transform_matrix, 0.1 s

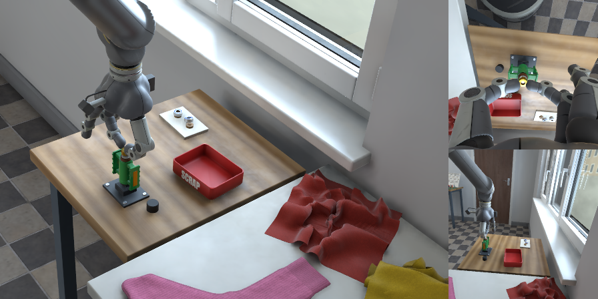R 511 -115 115, 0 0 -100, 41 91 0, 10, tips 0 -18 158, 30 96 176, 0 15 161, -30 95 176. Base. Camera -487 -713 1007, 74 29 -60, 42 -91 8
matrix: -0.912 0.411 -0.001 0.511 0.411 0.912 0.004 -0.115 0.003 0.003 -1.000 0.115; gripper: 0.010; thumb: 0.000 -0.018 0.158; index: 0.030 0.096 0.176; middle: 0.000 0.015 0.161; ring: -0.030 0.095 0.176
base: 0.000 0.000 0.000

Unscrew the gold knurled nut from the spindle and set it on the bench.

matrix: -1.000 -0.026 -0.003 0.511 -0.026 1.000 0.003 -0.117 0.003 0.003 -1.000 0.117; gripper: 0.000; thumb: 0.000 -0.009 0.153; index: 0.030 0.095 0.176; middle: 0.000 0.000 0.152
